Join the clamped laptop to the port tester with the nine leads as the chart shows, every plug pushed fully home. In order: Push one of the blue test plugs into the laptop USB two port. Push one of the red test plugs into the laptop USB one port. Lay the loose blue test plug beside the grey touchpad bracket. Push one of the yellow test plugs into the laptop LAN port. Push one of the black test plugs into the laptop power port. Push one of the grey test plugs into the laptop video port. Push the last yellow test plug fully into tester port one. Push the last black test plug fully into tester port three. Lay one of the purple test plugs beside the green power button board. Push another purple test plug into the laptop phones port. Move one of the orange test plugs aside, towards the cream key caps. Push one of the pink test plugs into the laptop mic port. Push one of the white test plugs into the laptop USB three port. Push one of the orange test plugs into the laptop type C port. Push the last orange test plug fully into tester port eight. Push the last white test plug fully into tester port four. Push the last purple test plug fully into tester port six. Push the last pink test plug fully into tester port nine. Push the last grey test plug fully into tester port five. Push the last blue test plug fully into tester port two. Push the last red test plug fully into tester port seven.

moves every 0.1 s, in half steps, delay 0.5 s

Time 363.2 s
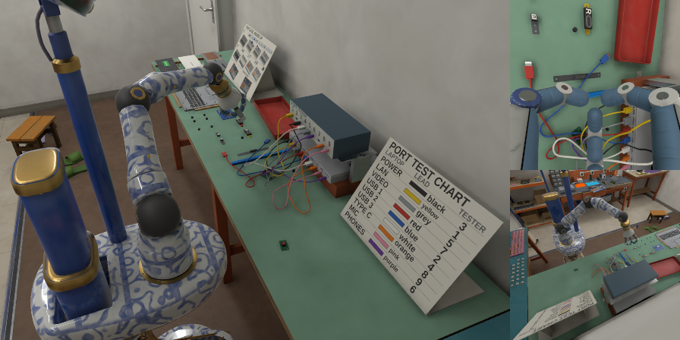C535 R484684607532584544595473482016t500484633i514508632m486508633e414624515

R546574519e542546528
R536554513
R518528506
R506510502
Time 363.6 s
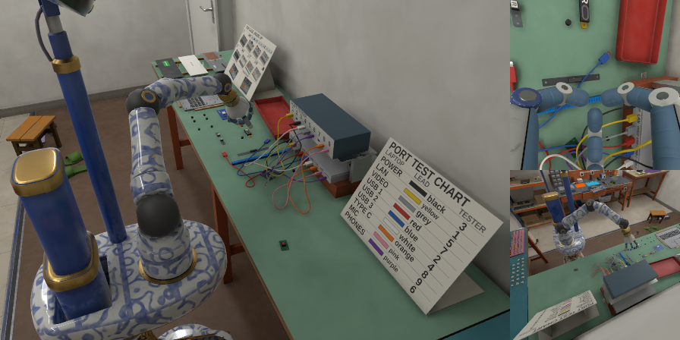C535 R492697610532584543595473482016t500484633i514508632m486508633e421631521

hold
hold
R508512519500490500500
R516528538501478498500
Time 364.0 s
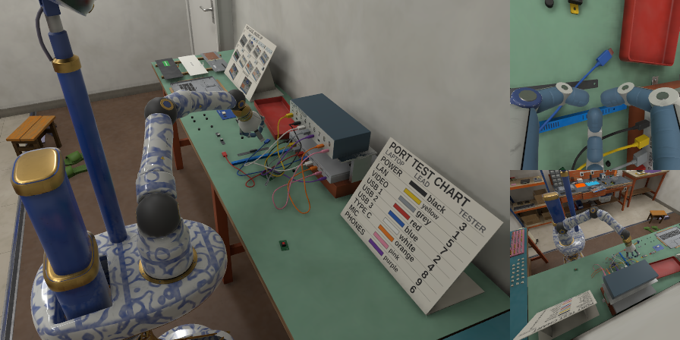C535 R502713614532584544595473483016t500484633i514508632m486508633e430640527

R524546554501470498500
R524554560501468498500
R520554546500476500500
R512546524
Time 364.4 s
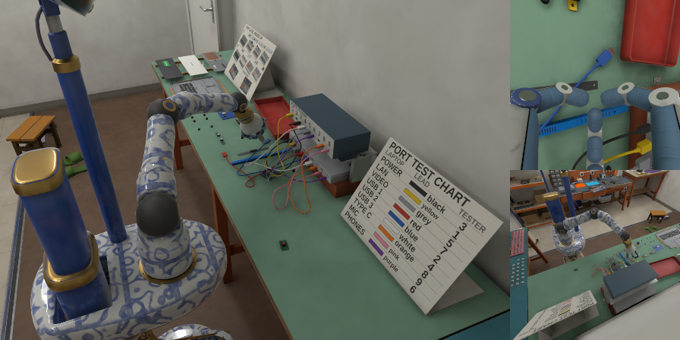C535 R503714614532584544595473483016t500484633i514508632m486508633e431641527

R503524510
R499508504
hold
hold
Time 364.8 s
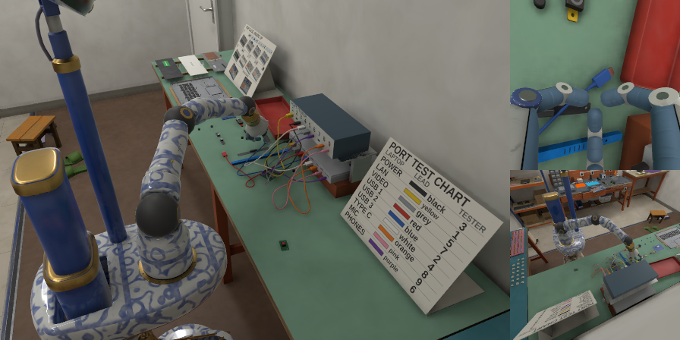C535 R507722624524584549596472500016t500484633i514508632m486508633e444650530

R502504501
R502506501
Rt500505500i496498500m504498500
hold
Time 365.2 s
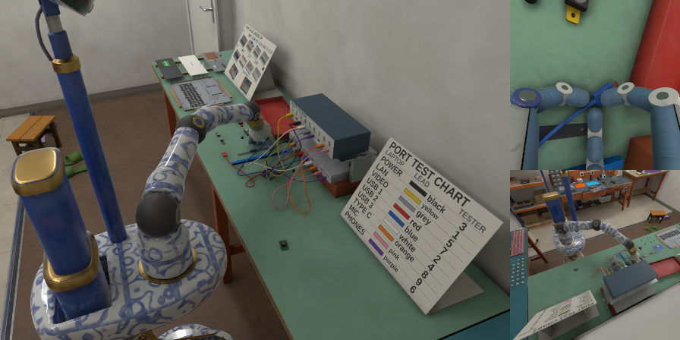C535 R508729627521584550596473505016t500484633i514508632m486508633e449657531

hold
Rt500505500i496498500m504497500
Rt500505500i496498500m504497500
Rt500505500i496498500m500499500
Rt500501499i499500499m501499499
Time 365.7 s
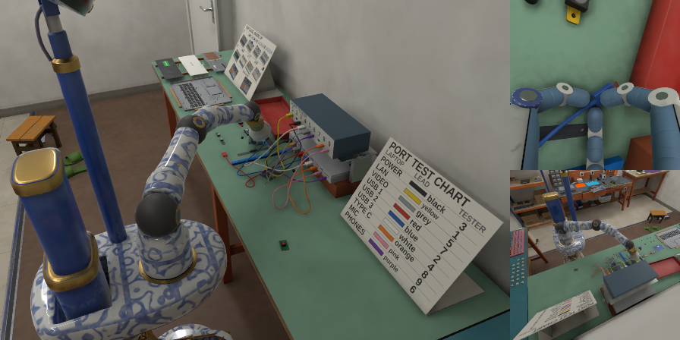C535 R508729627521584550596473505013t500486633i513507632m488508633e450657531

Rt500507494i490494492m510493491
hold
Rt500508494
R500502500i492495495m511493492
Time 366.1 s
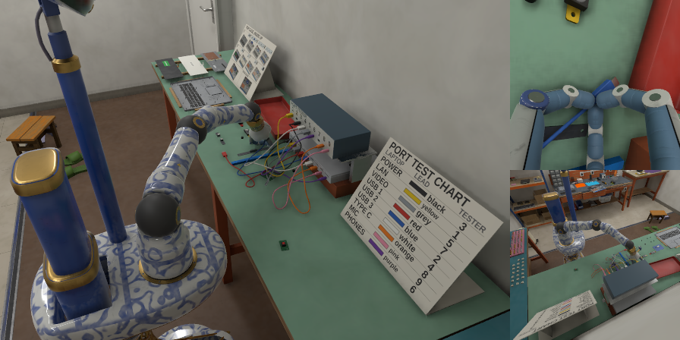C535 R508729627521584550596473505004t500491634i509505633m491506634e450657531

Rt500508494i492495494m511492491
R500498500t500509493i491495493m512492490
R500494500t500510493i490494492m513491489
R500486500
R500478500t500511492i489493491m514491488
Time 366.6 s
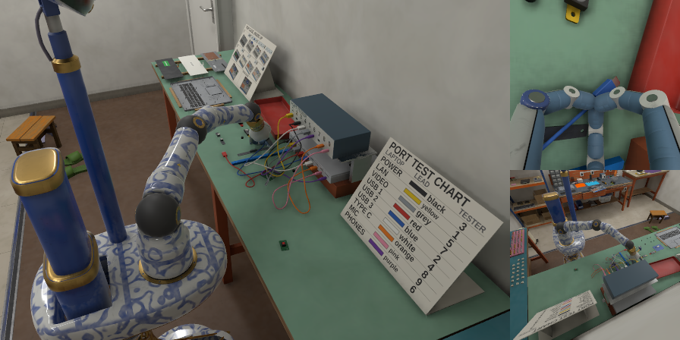C535 R508729627521584550596472505001t500492632i506504630m492506632e449657531

R500476500m515490487
R500474500t500512491i488493490m516490486
R500480500t500513490i487492489
R500490500m517489485
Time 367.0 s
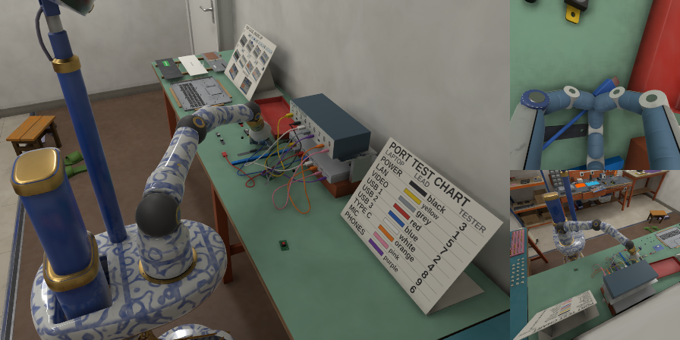C535 R508729627521584550596472505000t500492633i505504630m492506633e449657531

Rt500514490i486491488m517489484
Rt500514489i485491487m518488483
hold
R497490495500502500500
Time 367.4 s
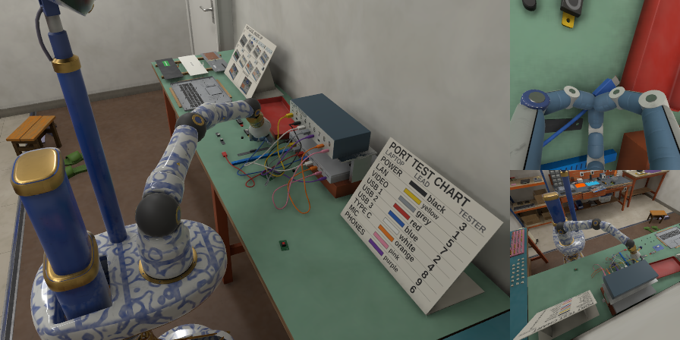C535 R508725627521584550596472505000t500492633i505503630m492506633e449654530

R490474487500504500500
R480450480502508501500e455458493
R474432472500514500500t500516488i484490485m520487481e443446488
R470420467500518500500e438440482
